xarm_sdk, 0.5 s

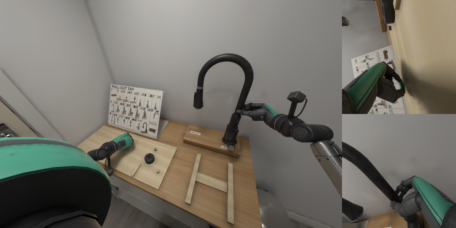R 631 21 1034, 15 90 -40, 99 -16 1, 19, tips 23 29 124, 24 63 125, 4 62 124, -10 43 56, -22 42 51. L 356 546 814, 49 67 -56, -81 58 0, 7, tips 15 -30 124, 16 -60 125, 7 -44 66, -10 -41 59, -21 -40 53. Base. Head 32 31. Camera 118 47 1339, 67 46 -59, 53 -84 -5
right.set_servo_cartesian([631.5, 21.0, 1033.7, 178.2, -66.4, 82.6])
right.set_gripper_position(168)
right.move_thumb(23.1, 28.5, 123.8)
right.move_index(24.4, 63.0, 124.7)
right.move_middle(3.9, 62.0, 123.8)
right.move_ring(-9.9, 43.1, 56.2)
right.move_little(-21.8, 41.9, 50.6)
left.set_servo_cartesian([356.3, 546.5, 814.0, -179.8, 56.2, -125.6])
left.set_gripper_position(65)
left.move_thumb(14.6, -29.6, 124.3)
left.move_index(15.8, -59.9, 125.3)
left.move_middle(6.6, -44.1, 65.9)
left.move_ring(-9.8, -40.8, 58.6)
left.move_little(-21.3, -40.1, 53.4)
base.move(0.0, 0.0, 0.0)
head.move(32.4, 31.3)

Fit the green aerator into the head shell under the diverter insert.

right.set_servo_cartesian([632.8, 22.8, 1030.2, 180.8, -66.1, 79.7])
right.set_gripper_position(35)
right.move_thumb(28.1, 71.9, 101.5)
right.move_index(20.9, 43.0, 116.1)
right.move_middle(5.1, 41.2, 112.9)
right.move_ring(-10.0, 42.9, 56.0)
right.move_little(-21.4, 41.9, 50.5)
left.set_servo_cartesian([357.4, 547.0, 835.2, -179.9, 56.2, -125.6])
left.set_gripper_position(0)
left.move_thumb(15.5, -36.3, 122.1)
left.move_index(16.6, -54.3, 123.5)
left.move_middle(6.4, -44.0, 66.5)
left.move_ring(-9.9, -41.0, 58.3)
left.move_little(-20.9, -40.0, 53.4)
